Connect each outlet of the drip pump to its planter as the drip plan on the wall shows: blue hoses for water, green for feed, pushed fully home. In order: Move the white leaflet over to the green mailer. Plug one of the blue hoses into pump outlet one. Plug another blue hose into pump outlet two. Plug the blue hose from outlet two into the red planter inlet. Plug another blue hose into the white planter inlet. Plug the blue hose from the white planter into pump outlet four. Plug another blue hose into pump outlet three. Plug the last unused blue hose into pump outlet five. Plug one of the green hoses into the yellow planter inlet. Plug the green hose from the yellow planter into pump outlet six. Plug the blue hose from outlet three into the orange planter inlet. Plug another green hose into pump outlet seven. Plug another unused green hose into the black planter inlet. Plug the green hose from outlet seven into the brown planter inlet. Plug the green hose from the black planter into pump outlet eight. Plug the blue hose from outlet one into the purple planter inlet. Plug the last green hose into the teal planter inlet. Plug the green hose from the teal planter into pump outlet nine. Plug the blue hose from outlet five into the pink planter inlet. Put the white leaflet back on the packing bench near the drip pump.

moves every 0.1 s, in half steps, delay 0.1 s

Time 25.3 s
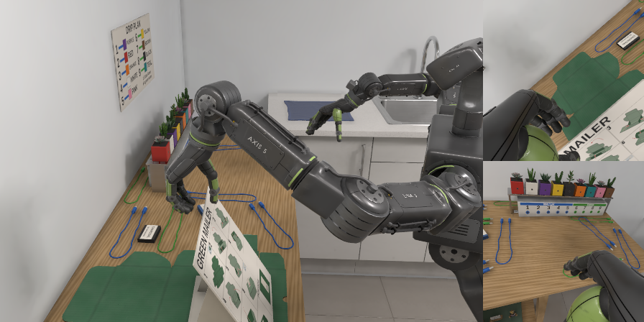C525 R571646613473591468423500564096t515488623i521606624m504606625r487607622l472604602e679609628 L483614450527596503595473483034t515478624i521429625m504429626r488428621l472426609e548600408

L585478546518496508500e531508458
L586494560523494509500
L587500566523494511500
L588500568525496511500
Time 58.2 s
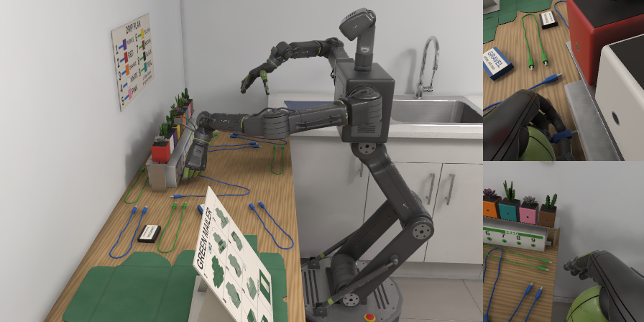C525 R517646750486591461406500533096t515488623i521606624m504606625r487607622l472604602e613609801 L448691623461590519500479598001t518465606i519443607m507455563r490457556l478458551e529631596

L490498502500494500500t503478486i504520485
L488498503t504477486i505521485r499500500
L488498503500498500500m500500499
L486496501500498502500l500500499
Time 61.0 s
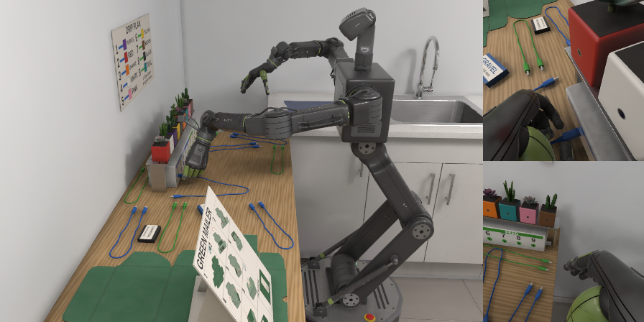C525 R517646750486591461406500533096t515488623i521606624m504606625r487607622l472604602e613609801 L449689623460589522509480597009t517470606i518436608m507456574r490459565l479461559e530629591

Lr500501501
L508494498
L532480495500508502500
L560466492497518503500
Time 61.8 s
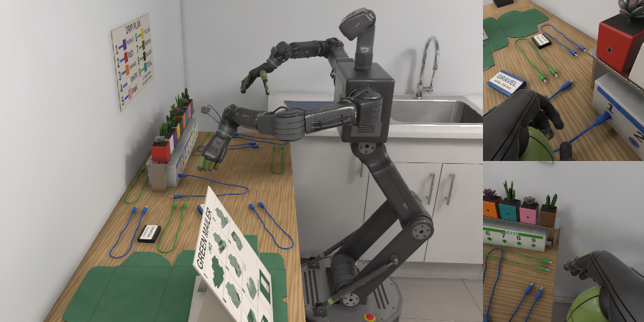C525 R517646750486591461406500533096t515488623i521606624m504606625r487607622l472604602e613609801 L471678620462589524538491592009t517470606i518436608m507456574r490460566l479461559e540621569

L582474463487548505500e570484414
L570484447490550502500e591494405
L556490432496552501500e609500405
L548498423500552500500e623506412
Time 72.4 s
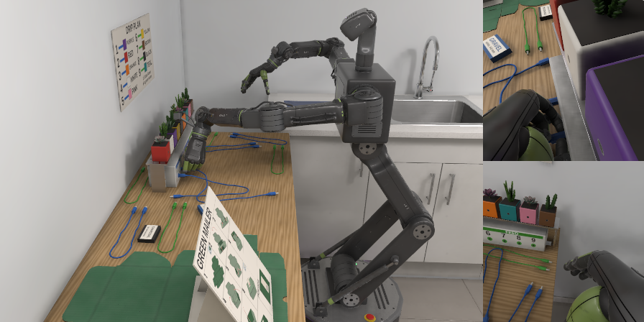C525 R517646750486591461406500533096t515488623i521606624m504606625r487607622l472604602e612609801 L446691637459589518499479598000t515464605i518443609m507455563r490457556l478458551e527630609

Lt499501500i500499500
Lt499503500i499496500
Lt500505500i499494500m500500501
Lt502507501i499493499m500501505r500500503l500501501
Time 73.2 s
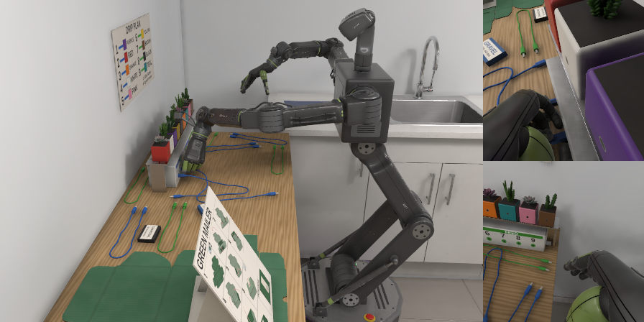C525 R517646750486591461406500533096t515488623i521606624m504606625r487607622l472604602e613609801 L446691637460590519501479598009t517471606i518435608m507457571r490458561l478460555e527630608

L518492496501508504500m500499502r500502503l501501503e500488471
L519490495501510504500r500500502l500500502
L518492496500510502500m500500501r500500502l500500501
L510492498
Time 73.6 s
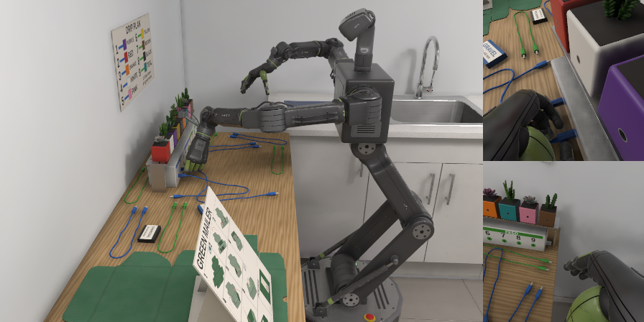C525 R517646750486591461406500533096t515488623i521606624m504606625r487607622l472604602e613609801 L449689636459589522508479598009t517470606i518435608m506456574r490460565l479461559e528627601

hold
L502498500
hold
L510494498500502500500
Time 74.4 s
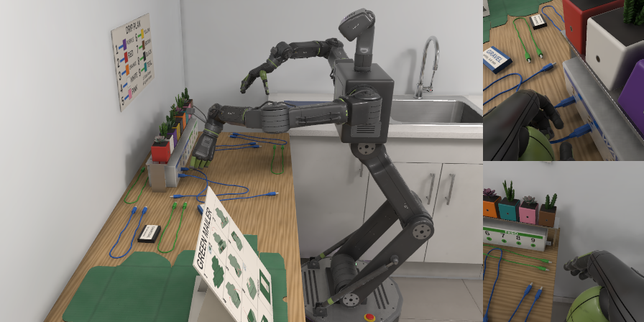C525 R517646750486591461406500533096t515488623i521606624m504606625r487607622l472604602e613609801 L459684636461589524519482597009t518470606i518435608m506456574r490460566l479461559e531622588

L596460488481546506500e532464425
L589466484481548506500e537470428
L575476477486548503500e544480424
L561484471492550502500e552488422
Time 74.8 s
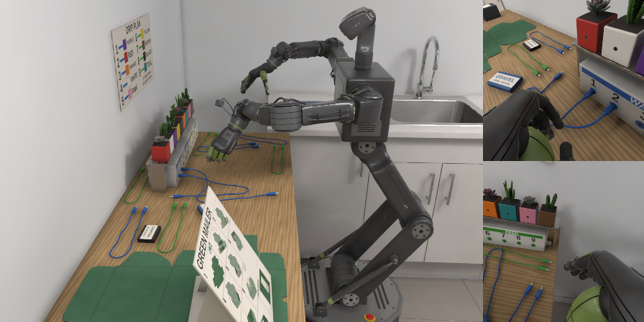C525 R517647750486591461406500533096t515488623i521606624m504606625r487607622l472604602e613609801 L478676633464590525551497586009t518470606i518435608m506456574r490460566l479461559e539616572

L548492466496552501500e562490420
L539496464498552500500
L537498463500550500500
L535498463500550500500
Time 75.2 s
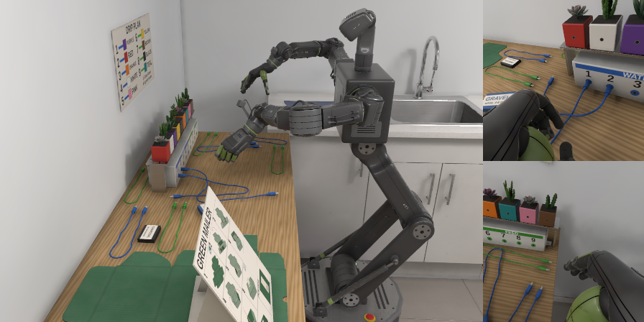C525 R517646750486591461406500533096t515488623i521606624m504606625r487607622l472604602e613609801 L488675626475591534579499561009t518470606i518435608m506456574r490460566l479461559e554615554

L533500464500552500500
L533500464502552500500
L533500466502552500500
L533498466500552500500e568502468
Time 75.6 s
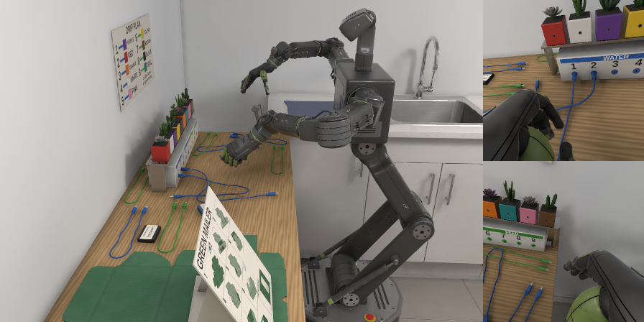C525 R517646750486591461406500533096t515488623i521606624m504606625r487607622l472604602e612609801 L496675619490590542596499526009t518470606i518435608m506456574r490460566l479461559e571618542

L533498466500550500500e562500473
L531498466500550500500
L531500464500550502500
L531500466500550502500
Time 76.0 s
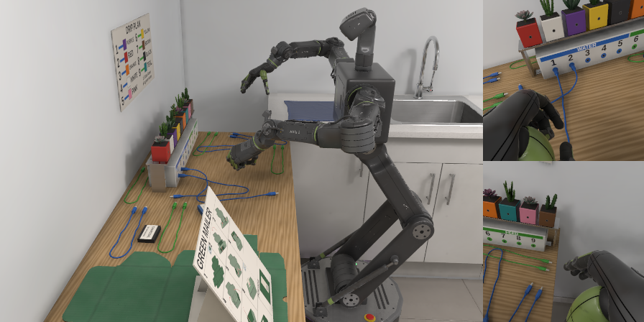C525 R517646750486591461406500533096t515488623i521606624m504606625r487607622l472604602e612609801 L503675611506590543599499489009t518470606i518435608m506456574r490460566l479461559e583619538

L532498468500552500500
L534498468500554500500
L534500468500552500500
L534500468500552500500
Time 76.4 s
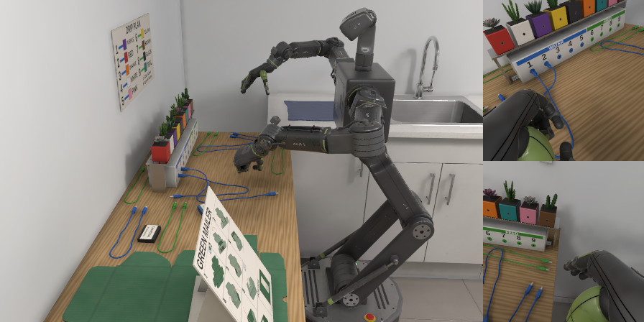C525 R517646750486591461406500533096t515488623i521606624m504606625r487607622l472604602e612609801 L510675604521590538588500453009t518470606i518435608m506456574r490460566l479461559e587621537

L534498470500554500500
L532498470500554502500
L534504468500552502500
L532516470500548500500
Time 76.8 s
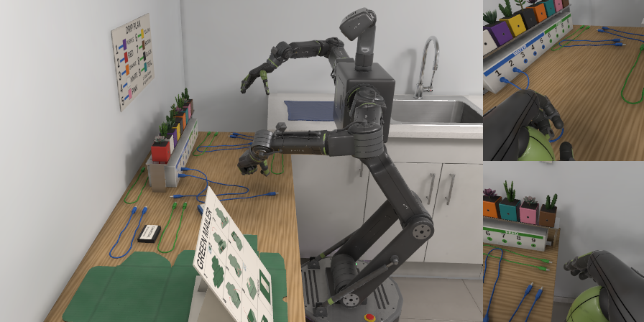C525 R517646750486591461406500533096t515488623i521606624m504606625r487607622l472604602e612609801 L518675596533590528564501423009t518470606i518435608m506456574r490460566l479461559e584621537

L526546478498538500500
L517570486498526500500e473506508
L508552492e479504505
L503518497500504500500e490500502
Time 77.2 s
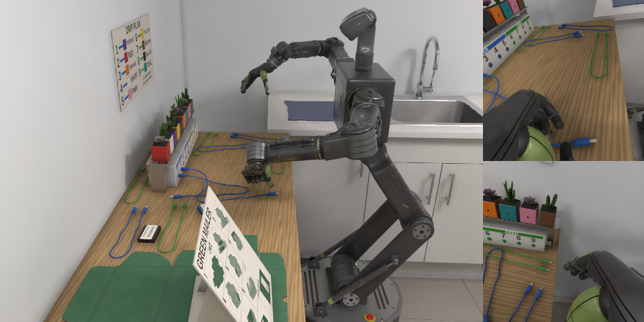C525 R517646750486591461406500533096t515488623i521606624m504606625r487607622l472604602e612608801 L523686592539590519543500410009t518470606i518435608m506456574r490460566l479461559e580622539

hold
hold
hold
hold
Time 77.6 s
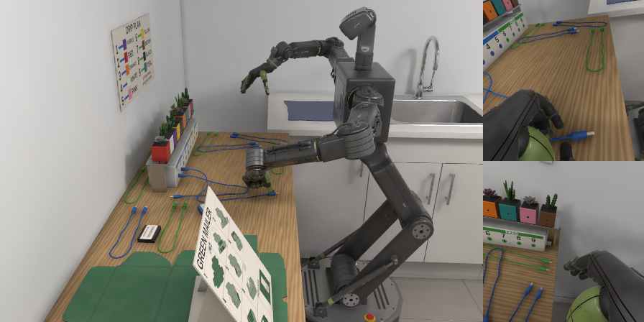C525 R517646750486591461406500533096t515488623i521606624m504606625r487607622l472604602e612608801 L523687591539590518542500409009t518470606i518435608m506456574r490460566l479461559e579622539

L500496502
hold
L500498502
hold
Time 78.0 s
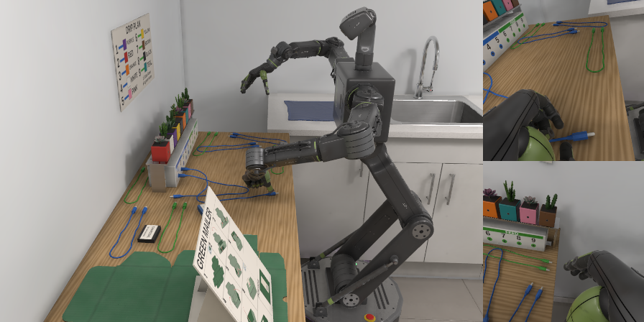C525 R517646750486591461406500533096t515488623i521606624m504606625r487607622l472604602e612608801 L522687592539590518542500409009t518470606i518435608m506456574r490460566l479461559e579622539

hold
hold
L518514514500500498500
L531532528
L528534522
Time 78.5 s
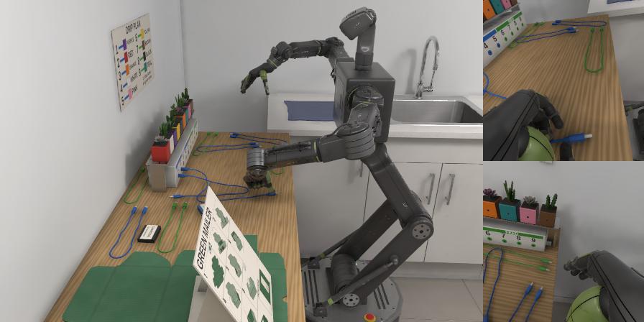C525 R517646750486591461406500533096t515488623i521606624m504606625r487607622l472604602e612608801 L525691595540590518542500409009t518470606i518435608m506456574r490460566l479461559e580623539

L515528511
L505526503
L502524501
L502514500
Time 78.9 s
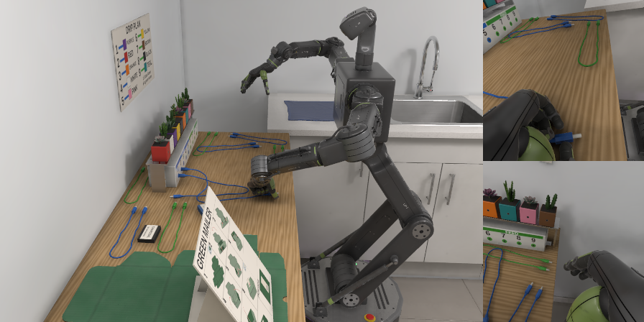C525 R517646750486591461406500533096t515488623i521606624m504606625r487607622l472604602e612608801 L527697596540590518542500409009t518470606i518436607m506456574r490460566l479461559e579624539

L502506500498500500500
hold
Lt499500501
Lt499495501i500504501
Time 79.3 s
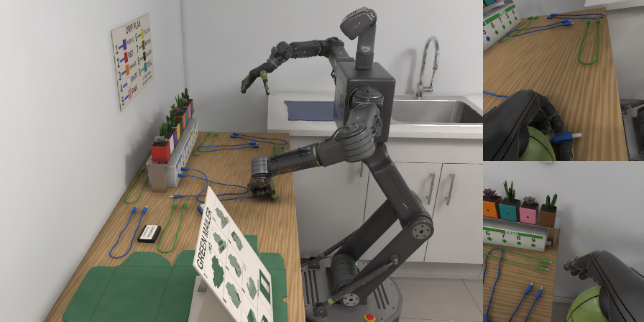C525 R517646750486591461406500533096t515488623i521606624m504606625r487607622l472604602e612608801 L527697596539590518542499409009t518470606i518436607m506457574r490460566l479461559e579624539

hold
hold
L503506497i500505500
hold
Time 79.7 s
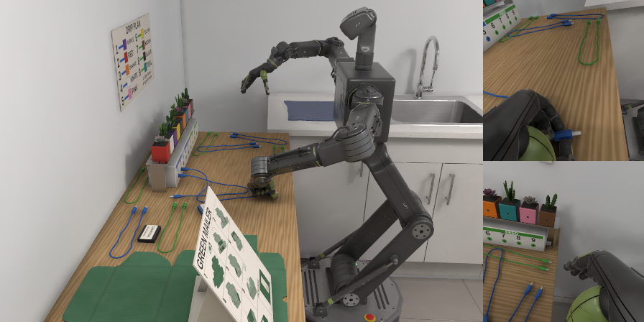C525 R517646750486591461406500533096t515488623i521606624m504606625r487607622l472604602e612608801 L527697596539590518542500409003t518466606i518440608m506457574r490460566l479461559e579624539

Lt499502500i500500501
Lt500499498i501503498m500500499r500500499l500500499
Lt500494496i501506496m500500497r500500497l501500497
L503502497t501490495i502510495
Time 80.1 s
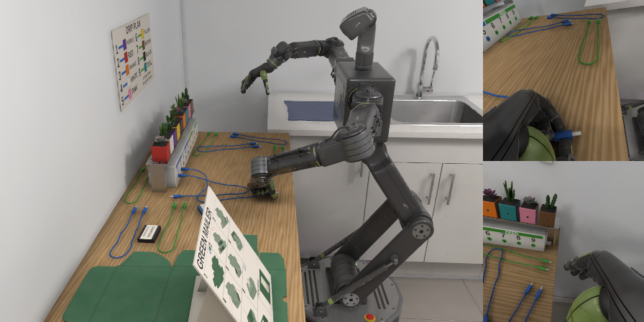C525 R517646750486591461406500533096t515488623i521606624m504606625r487607622l472604602e612608801 L527697596539590518542499409002t518466605i519442606m506456573r490460565l479461558e579624539

L501490498m500500497r500500497l501499497
L502476500m500500497r500500497l501500498
L499464506500492500500t499494498i500506499m500500497l500500498
L499460515500484500500t499497499i500503500m500500497r500500497l500500498
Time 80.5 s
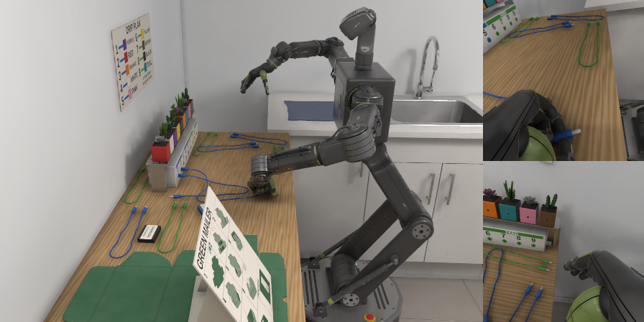C525 R517646750486591461406500533096t515488623i521606624m504606625r487607622l472604602e612608801 L527693597539590519544499410001t519465606i519443607m506456569r490460561l479460555e581623538

L496458528500470500500i500503499m500500497l500500498
L493456541500458500500m500500497r500499497l500499498
L492454545500452500500m500500497l500499498
L492454547500450502500t500496498i501504497r500499498
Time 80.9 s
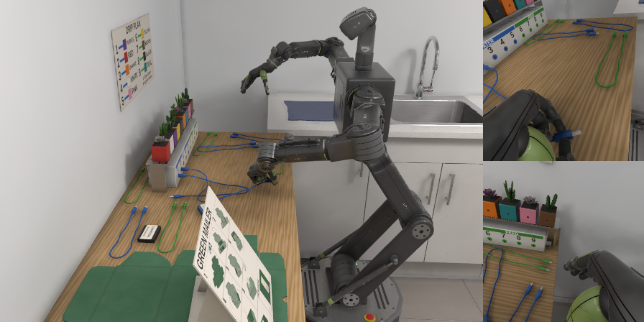C525 R517646750486591461406500533096t515488623i521606624m504606625r487607622l472604602e612608801 L525683606531590530571499429001t518466606i518442607m506456565r490459558l478459552e587622536

L492454547500448502500m500499498r500499498l500499499
L492454547500448500500t500495497i501505497l500499499
L490456545500450500500t501494497i501506497m500499499r500499499
L488460544502450500500t501493497i501507497r499498499
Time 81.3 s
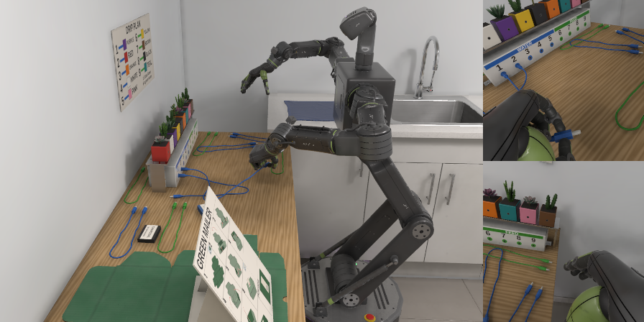C525 R517646750486591461406500533096t515488623i521606624m504606625r487607622l472604602e612608801 L522673616518591538592499460002t518466606i519443607m506455563r490458556l478458551e591622536

L480464537502450500500t501492496i502508496
Re500500498 L472470529500450500500t501490495i502509495e463482509
L462476521500448500500
L454480515500448500500t500489495i501510495
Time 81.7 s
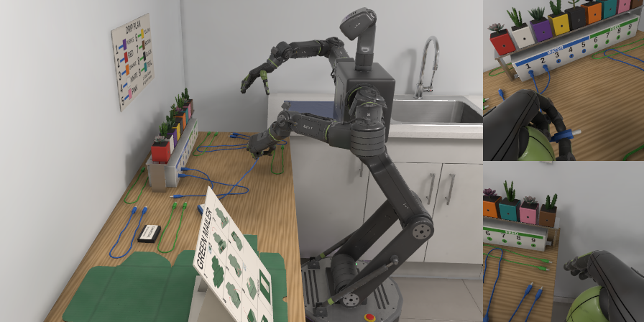C525 R517646750486591461406500533096t515488623i521606624m504606625r487607622l472604602e612608801 L516668622504591542600499492001t518465606i519443607m506455563r490457556l478458551e584618538

L451486511502448500500
L449486510500448502500t500490496i501509496
L449486510500450502500t501492496i502508496
L451486509500450500500t501491495i502509495e426472544
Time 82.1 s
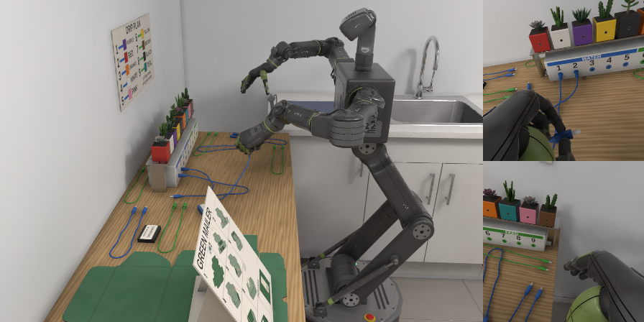C525 R517646750486591461406500533096t515488623i521606624m504606625r487607622l472604602e612608801 L504665625488591541596499529001t518465606i519443607m506455563r489457556l478458551e569614544

L451486509500450500500t500494497i501506497e426468552
L449486510500450500500t501493497i501507497
L446488504502450500500t500494497i500506497
L439490494503450497500t500495498i501504498
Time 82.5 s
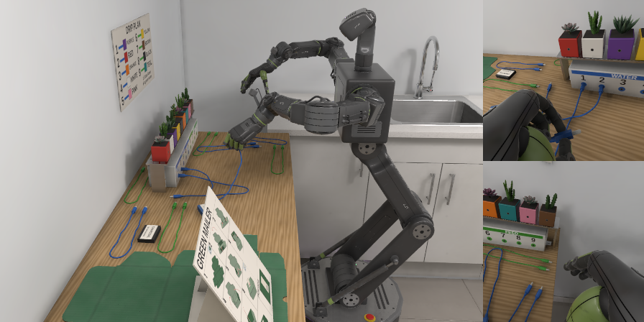C525 R517646750486591461406500533096t515488623i521606624m504606625r487607622l472604602e612608801 L491663626474590534578499563001t518465606i519443607m506455563r489457556l478458551e554609555

L431494475507452494500
L421496461513456493500
L416500450514458491500e475504526
L416500446514460491500i500505497e476500528
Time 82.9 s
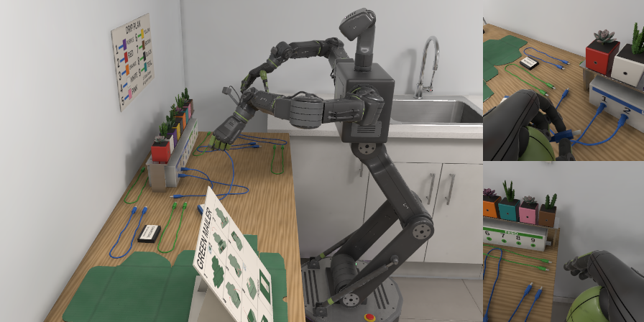C525 R517646750486591461406500533096t515488623i521606624m504606625r487607622l472604602e613608801 L474663619469590531552489585002t518466606i519443608m506455563r489457556l478458551e547609563

L417502451513464493500t501494497i501506497e471502535
L422504463511468495500t501492496i501507496
L430504481506472499500t501491496i502508496
L441504495502478500500t501490495i502509495
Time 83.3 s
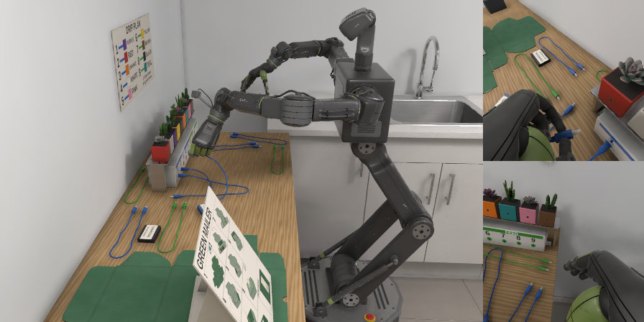C525 R517646750486591461406500533096t515488623i521606624m504606625r487607622l472604602e613609801 L456664611465589530529480594001t518465606i519443607m506455563r489457556l478458551e540610572

L467502499500488500500t501489494i502510494
L492500500
L501496498t500491495i500509495
Lt500494497i500506497
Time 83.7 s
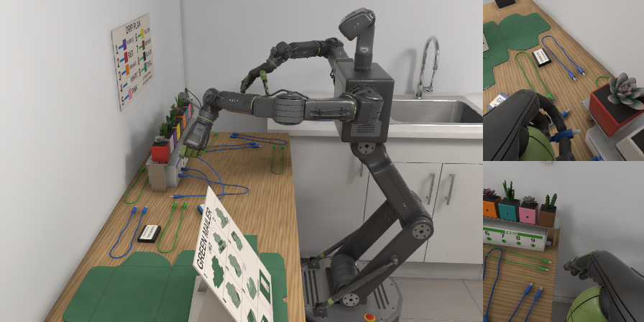C525 R517646750486591461406500533096t515488623i521606624m504606625r487607622l472604602e613609801 L452664611464589528524480595001t518465606i519443607m506455563r489457556l478458551e537611576

Lt500495498i500505498
hold
L492498502500490498500
L479498505499478496500
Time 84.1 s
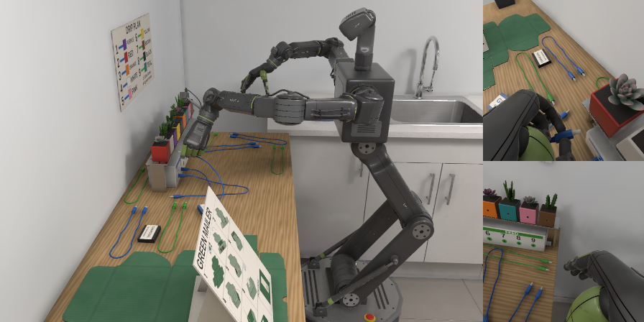C525 R517646750486591461406500533096t515488623i521606624m504606625r487607622l472604602e613609801 L451664611464589527521480596002t518466606i518443608m506455563r489457556l478458551e536611578

L471498509499472494500
L469498509500470492500
L477498507501478494500
L486498501
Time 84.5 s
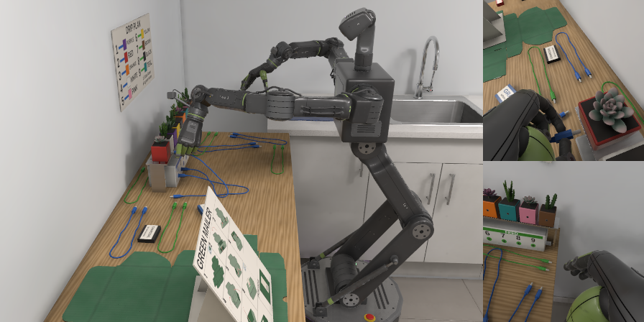C525 R516647750486591461406500533096t515488623i521606624m504606625r487607622l472604602e613609801 L444664613464591520501479598001t518466606i518443608m506455563r489457556l478458551e530613593

L495492497i501506497
L500488500i501505497
L500494500
L499506496
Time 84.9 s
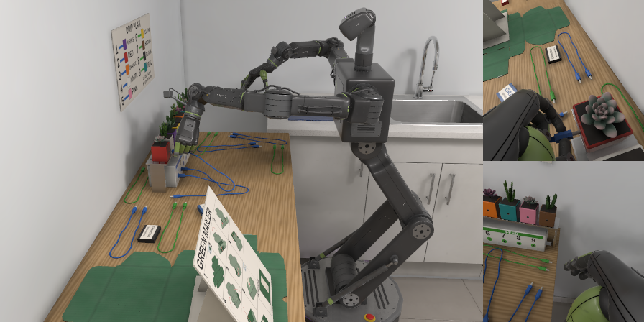C525 R517646750486591461406500533096t515488623i521606624m504606625r487607622l472604602e613609801 L443663613464591519500479598002t518466606i518443607m506455563r489457556l478458551e530613595

L497506497
L496498499500498500500t501494497i501507497
L496494501t502492497i502508496
Lt503491496i502509495
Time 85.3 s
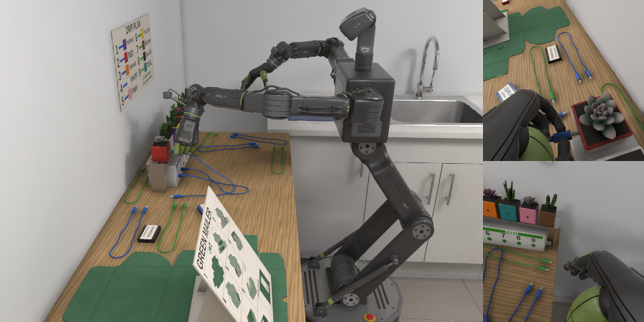C525 R517646750486591461406500533096t515488623i521606624m504606625r487607622l472604602e613609801 L443664613464591519499479598001t517465606i519443607m506455563r489457556l478458551e529613596

Lt503490496i502510495
Lt503489495i502511494
hold
L504498499
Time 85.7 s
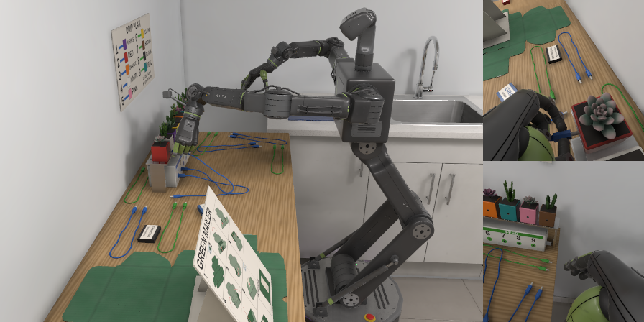C525 R517646750486591461406500533096t515488623i521606624m504606625r487607622l472604602e612608801 L443664613464591519499479598001t516465606i523443608m506455563r489457556l478458551e529613596

L516498500500502500500e506490482
L520498499
Lt504491495i496509494
Lt504495497i496506496
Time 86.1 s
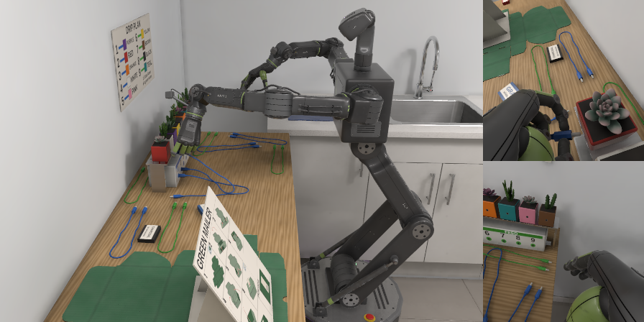C525 R517646750486591461406500533096t515488623i521606624m504606625r487607622l472604602e613609801 L445664613464591519500480598001t517465607i522443608m506455563r489457556l478458551e530612592

Li497506497
Lt502496498i500505497
Lt501495498
hold
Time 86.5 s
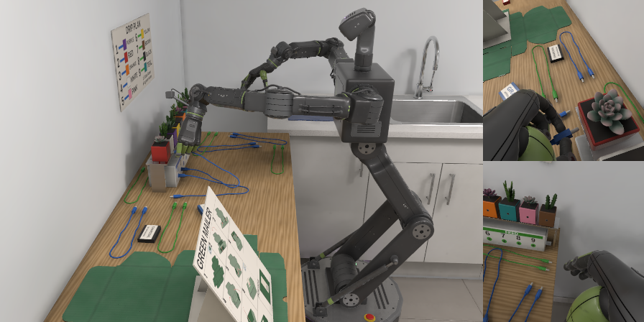C525 R517646750486591461406500533096t515488623i521606624m504606625r487607622l472604602e613609801 L445664613464591519500480598002t519466606i518443608m506455563r489457556l478458551e530612592

L503500495
hold
L503498497
hold
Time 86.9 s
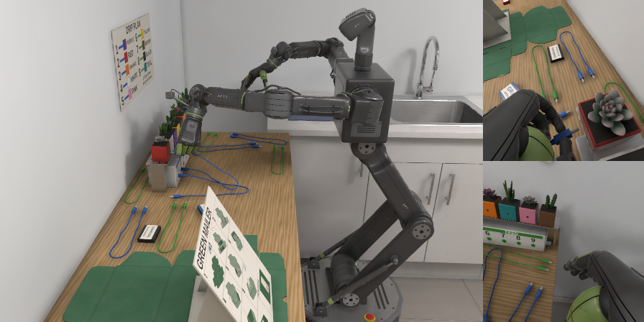C525 R517646750486591461406500533096t515488623i521606624m504606625r487607622l472604602e613609801 L445664613464591519500480598002t519466606i518443608m506455563r489457556l478458551e530612592

hold
L501496498501508504500
L500494498501516506500
L498492499501520506500
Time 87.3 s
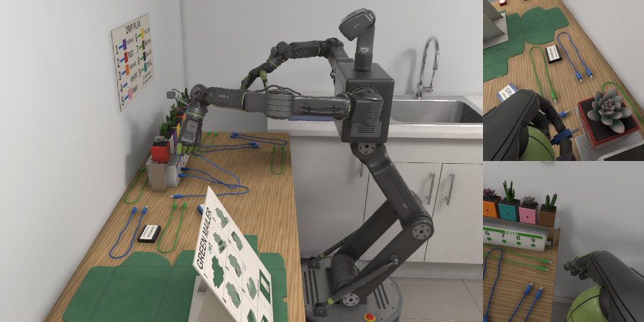C525 R517646750486591461406500533096t515488623i521606624m504606625r487607622l472604602e613609801 L445664613463590521506479598002t519466606i518443608m506455563r489457556l478458551e531611589

L498492500499520506500
L494494501
L491498498
L495504497
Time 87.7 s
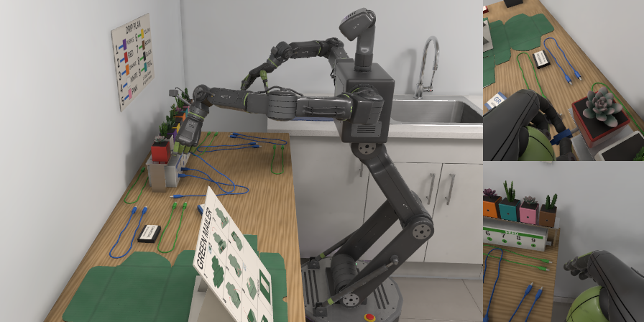C525 R517646750486591461406500533096t515488623i521606624m504606625r487607622l472604602e613609801 L443663613463589525515480597002t519466606i518443608m506455563r489457556l478458551e532612588

L499508496
L500498498
L500488500
L498490500
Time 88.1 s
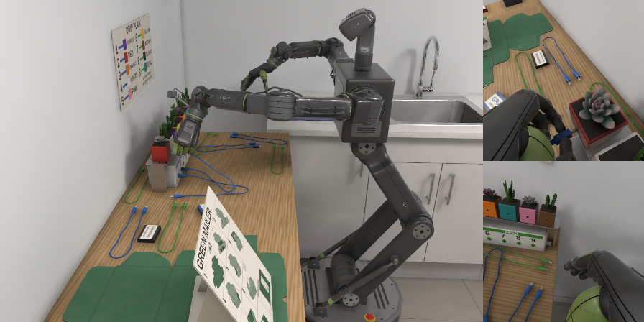C525 R517646750486591461406500533096t515488623i521606624m504606625r487607622l472604602e613609801 L443663613463589524515480597001t519465606i518442608m506455563r489457556l478458551e532612588

L498500499t500496498i501506497
Lt500495498i501507496
L500500500
Lt500495498i501506497
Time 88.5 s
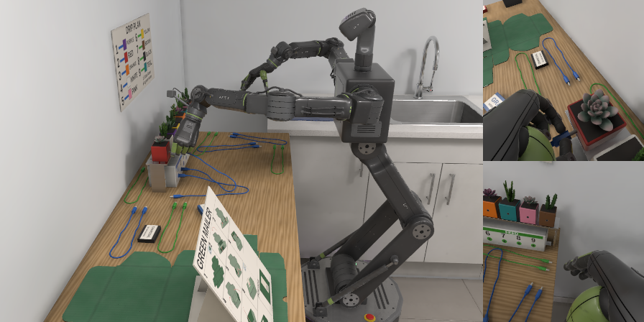C525 R517646750486591461406500533096t515488623i521606624m504606625r487607622l472604602e613609801 L442663613463589524515480597002t518466607i518443607m506455563r489457556l478458551e531612589

hold
hold
Lt501493497i501507496
hold
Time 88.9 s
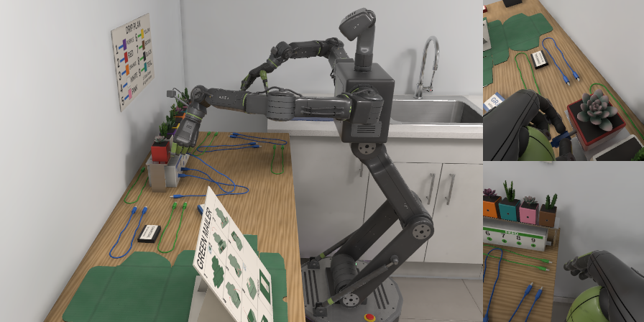C525 R517646750486591461406500533096t515488623i521606624m504606625r487607622l472604602e613609801 L442663613463589524515480597002t518466607i518443607m506455563r489457556l478458551e531612589

Lt501495498i501506497
L500498500500498500500t501494497
L498498500t501493497i502508496
hold
